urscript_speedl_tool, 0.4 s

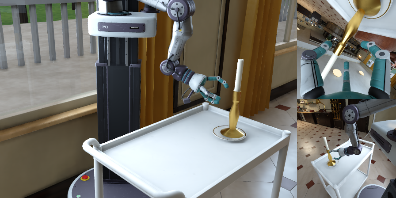R 285 438 1203, 84 38 -39, 39 7 92, 71, tips 0 -43 123, 36 21 123, -36 21 123. Camera 1302, 1 36 93, 100 -2 0

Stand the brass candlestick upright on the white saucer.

speedl(in_tool([-0.011, 0.000, -0.120, -0.02, 0.35, 0.00]), a=5)
rq_move(101)
set_thumb([0.000, 0.000, 0.000])
set_index([0.000, 0.000, 0.000])
set_middle([0.000, 0.000, 0.000])
